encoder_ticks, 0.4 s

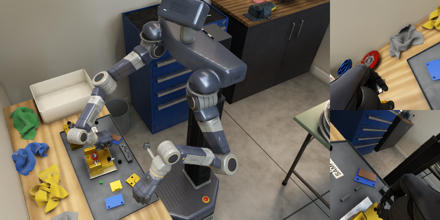R joints -6 66 -78 36 83 -115 -155, 451 -48 85, -6 -3 -100, -95 -31 7, 1, tips 16 36 124, 16 59 126, 6 45 63, -10 43 56, -22 42 51. L joints 88 39 -72 119 34 -87 15, 425 354 195, 0 0 -100, -98 -17 0, 12, tips 15 -28 124, 15 -66 126, 6 -43 74, -10 -40 66, -22 -39 60. Torso joints 645. Base. Camera 638 915 1272, -34 -62 -71, -88 48 0
1984,2804,1160,2452,2989,739,287,1,16,36,124,16,59,126,6,45,63,-10,43,56,-22,42,51,3048,2491,1233,3397,2440,1055,2217,12,15,-28,124,15,-66,126,6,-43,74,-10,-40,66,-22,-39,60,645,0,0,2048

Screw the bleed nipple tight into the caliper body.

1958,2812,1127,2433,2977,739,213,0,17,46,121,18,49,122,6,45,63,-10,43,56,-21,41,51,3048,2490,1232,3397,2439,1055,2217,11,15,-27,124,15,-65,126,6,-43,74,-10,-40,67,-21,-40,60,645,0,0,2048
